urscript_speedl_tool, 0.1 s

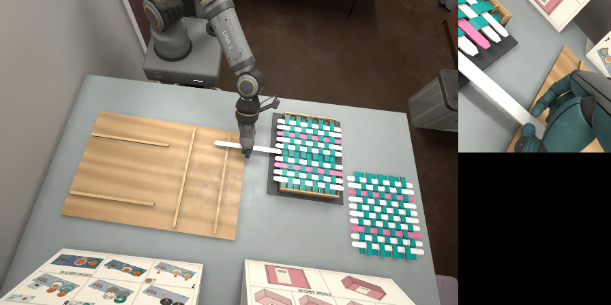R 90 658 246, 8 100 1, -13 2 -99, 5, tips 14 26 90, 15 50 91, 5 37 56. Base. Camera 690, 4 94 33, 100 -5 0

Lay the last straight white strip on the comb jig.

speedl(in_tool([0.041, 0.003, 0.004, 0.00, 0.00, 0.00]), a=5)
rq_move(255)
set_thumb([0.000, 0.000, 0.000])
set_index([0.000, 0.000, 0.000])
set_middle([0.000, 0.000, 0.000])
set_base([0.000, 0.000, 0.00])
